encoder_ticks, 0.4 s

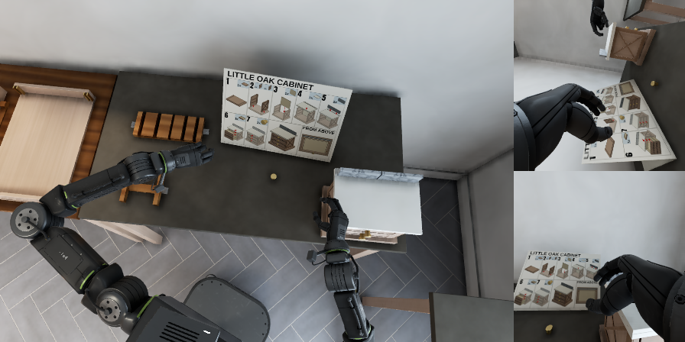R joints 39 41 -22 128 41 -61 64, 537 -113 1136, 39 67 -63, 89 -9 45, 31, tips 12 17 104, 20 61 105, 5 61 105, -8 33 55, -18 33 50. L joints 118 86 -112 124 86 -25 -31, 521 269 1120, 70 1 -71, -36 86 -35, 28, tips 13 -19 104, 20 -59 105, 5 -60 106, -8 -34 55, -18 -33 50. Torso joints 721. Base. Camera 249 -63 2087, 29 16 -94, 50 -87 1
2488,2517,1792,3504,2512,1356,2777,31,12,17,104,20,61,105,5,61,105,-8,33,55,-18,33,50,3395,3021,775,3454,3023,1761,1701,28,13,-19,104,20,-59,105,5,-60,106,-8,-34,55,-18,-33,50,721,0,0,2048

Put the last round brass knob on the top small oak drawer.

2476,2530,1806,3516,2522,1362,2779,31,12,17,104,20,62,105,5,61,105,-8,34,55,-17,33,49,3401,3023,779,3469,3001,1753,1727,28,13,-18,104,20,-59,105,5,-61,106,-8,-35,55,-18,-33,49,721,39,49,2047
